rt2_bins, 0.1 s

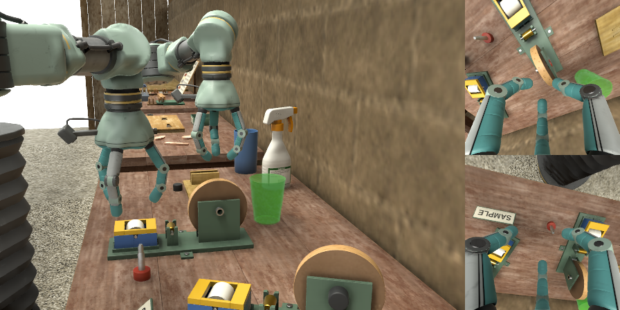R 444 65 168, 0 0 -100, -15 99 0, 78, tips 0 -53 147, 38 22 147, -38 22 147. L 531 295 203, 2 -3 -100, -46 89 -4, 38, tips 0 27 147, 23 -14 147, -24 -14 147. Base. Camera 826 -623 420, -27 94 -23, 96 28 0

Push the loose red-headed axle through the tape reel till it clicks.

0 128 134 117 127 128 130 151 128 131 128 125 127 128 131 127 128 128 128 135 128 128 128 187 128 128 128 128 128 128 128 128 128 128 128 128
